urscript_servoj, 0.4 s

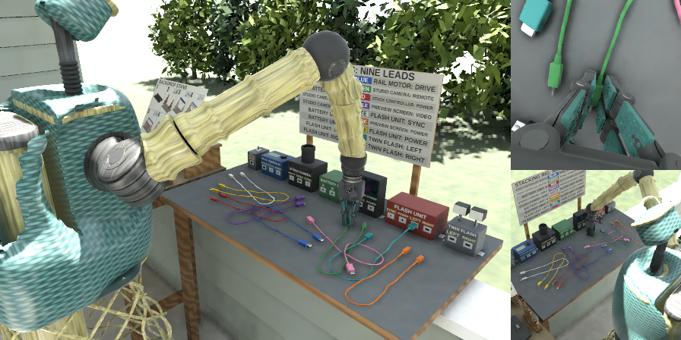R joints 125 28 12 95 -45 -38 1, 773 -369 21, 0 0 -100, -34 94 -1, 12. Torso joints 658. Base. Camera -338 -1051 739, 64 67 -38, 71 -70 -2
servoj([2.1891, 0.4820, 0.2008, 1.6646, -0.7767, -0.6592, 0.0257])
rq_move(227)
set_torso([0.658])
set_base([0.000, 0.000, 0.0000])

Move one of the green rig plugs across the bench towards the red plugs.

servoj([2.2514, 0.4907, 0.1969, 1.6972, -0.7735, -0.6925, 0.0239])
rq_move(255)
